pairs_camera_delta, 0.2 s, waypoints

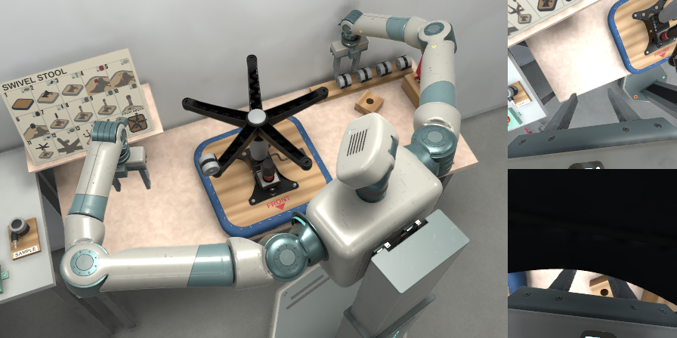R 348 -376 2116, 3 48 88, 94 -31 14, 64. L -345 45 1573, 4 49 87, 100 -8 0, 74. Base. Camera 1784, -4 -49 -87

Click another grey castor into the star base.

R: position x=+0 y=+4 z=+7 rotation rx=+0.0 ry=+0.7 rz=+0.2 | L: position x=+0 y=+0 z=+0 | base forward=+0 left=+0 turn_left=+0.0
